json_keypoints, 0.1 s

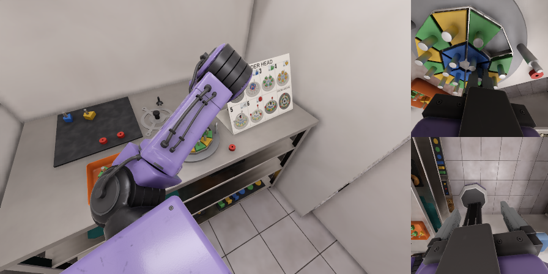R 388 -170 385, 0 0 -100, 0 -100 0, 94. L 404 510 61, -21 -15 -97, 59 -81 0, 11. Base. Head 52 48. Camera 99 62 628, 41 53 -74, 79 -62 0
{"right": {"points": [388.0, -170.6, 504.6, 388.0, -113.4, 384.6, 388.1, -227.4, 384.5]}, "left": {"points": [428.7, 527.9, 177.3, 413.0, 497.2, 61.3, 394.4, 522.5, 61.4]}, "base": [0.0, 0.0, 0.000], "head": [0.906, 0.838]}

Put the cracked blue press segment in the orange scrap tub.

{"right": {"points": [388.0, -170.6, 504.6, 388.0, -113.4, 384.7, 388.1, -227.4, 384.5]}, "left": {"points": [428.8, 527.7, 180.2, 409.7, 501.8, 64.2, 397.9, 518.0, 64.3]}, "base": [0.0, -0.1, 0.000]}
